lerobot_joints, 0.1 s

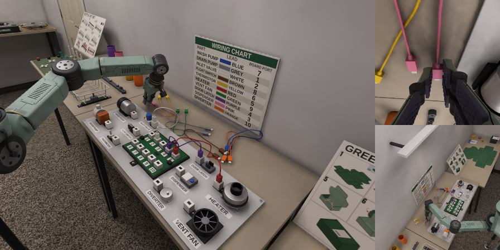R joints -41 105 99 67 94 100 61, 845 187 902, -4 41 -91, -99 -11 0, 15. Torso joints 620. Base. Camera 311 -679 1450, 57 60 -57, 74 -67 3
{"j1.pos": -41.0, "j2.pos": 105.1, "j3.pos": 98.7, "j4.pos": 66.6, "j5.pos": 94.2, "j6.pos": 100.4, "j7.pos": 61.0, "grip.pos": 13, "t1.pos": 620.4, "forward.pos": 0.0, "left.pos": 0.0, "turn_left.pos": 0.0}

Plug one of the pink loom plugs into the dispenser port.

{"j1.pos": -41.7, "j2.pos": 106.0, "j3.pos": 96.4, "j4.pos": 64.5, "j5.pos": 91.7, "j6.pos": 101.2, "j7.pos": 63.4, "grip.pos": 0, "t1.pos": 620.4, "forward.pos": -0.1, "left.pos": 0.0, "turn_left.pos": 0.0}
